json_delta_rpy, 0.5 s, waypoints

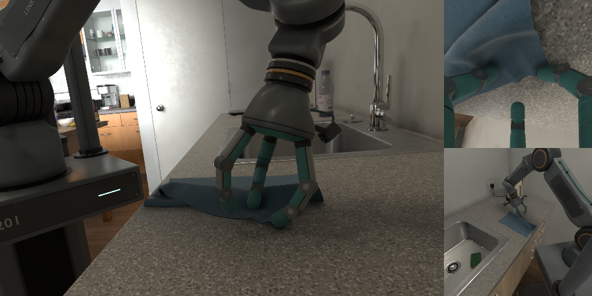R 527 191 931, -10 -35 -93, 71 -68 18, 51, tips 0 -34 146, 29 17 147, -29 17 146. Camera 772 -52 1083, -76 61 -21, 64 76 -9

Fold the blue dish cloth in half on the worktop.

{"arm": {"position": {"x": -1.0, "y": 1.2, "z": -3.1}, "rotation": {"roll": -0.1, "pitch": 0.0, "yaw": 0.0}, "grip": 0.28, "thumb": {"thumb_x": 0.0, "thumb_y": 5.9, "thumb_z": -0.3}, "index": {"index_x": -4.5, "index_y": -3.6, "index_z": -0.4}, "middle": {"middle_x": 5.6, "middle_y": -2.8, "middle_z": 0.0}}}
